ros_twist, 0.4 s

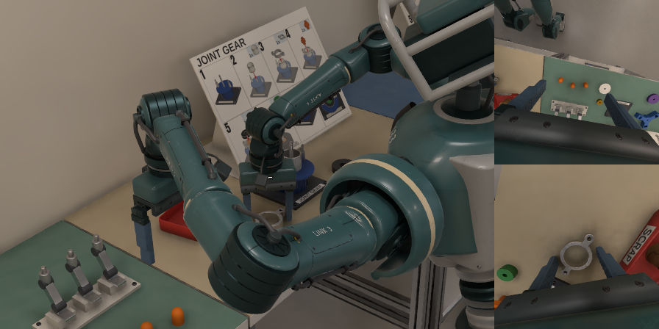R 439 1 21, -1 0 -100, 70 72 0, 72. L 291 395 252, 0 0 -100, 0 100 0, 110. Base. Camera -476 1090 964, 58 -65 -50, -76 -65 -4

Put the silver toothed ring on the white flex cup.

right_twist: {linear: {x: 0.000, y: 0.000, z: -0.011}, angular: {x: 0.00, y: 0.00, z: 0.00}}
right_gripper: {position: 0.072}
left_twist: {linear: {x: 0.000, y: 0.000, z: 0.000}, angular: {x: 0.00, y: 0.00, z: 0.00}}
left_gripper: {position: 0.110}
cmd_vel: {linear: {x: 0.000, y: 0.000}, angular: {z: 0.000}}
